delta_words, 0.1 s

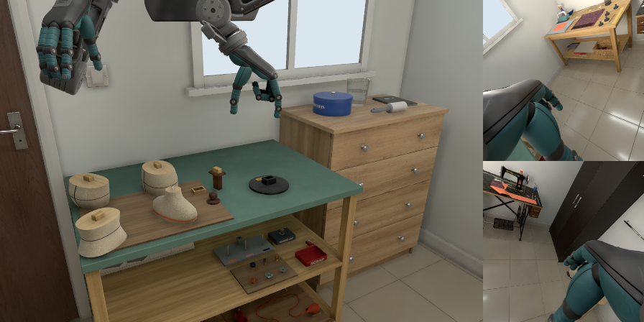R -306 96 705, 7 100 -1, -17 0 -99, 96, tips 15 -12 123, 21 106 124, 4 106 125, -13 107 122. L 31 198 784, -7 100 -3, -99 -7 9, 55, tips 15 1 125, 16 -94 125, 6 -43 74, -10 -40 66. Base. Camera 649, 0 38 93, 100 1 0

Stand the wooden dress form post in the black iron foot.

R right 0 L left 11 down 26 away 42 tipaway 3 ccw 4 close 14t499489500i499512500m500500500r500499500 B500500500
